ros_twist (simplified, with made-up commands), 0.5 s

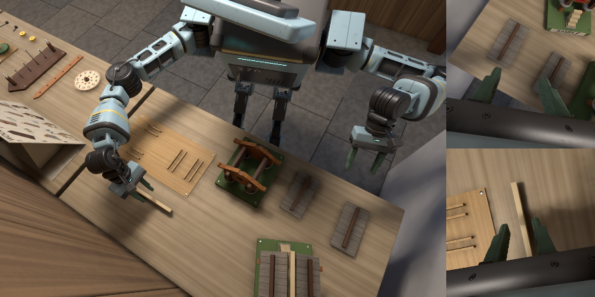R 663 -297 91, 11 38 -92, 95 -31 -1, 36. L 461 361 206, 55 0 -84, 0 -100 0, 60. Base. Camera 851 71 969, -42 -15 -89, -24 97 -5

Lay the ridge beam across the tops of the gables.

right_twist: {linear: {x: 0.010, y: 0.035, z: -0.119}, angular: {x: 0.00, y: 0.00, z: 0.00}}
right_gripper: {position: 0.036}
left_twist: {linear: {x: 0.000, y: 0.000, z: 0.000}, angular: {x: 0.00, y: 0.00, z: 0.00}}
left_gripper: {position: 0.060}
cmd_vel: {linear: {x: 0.000, y: 0.000}, angular: {z: 0.000}}
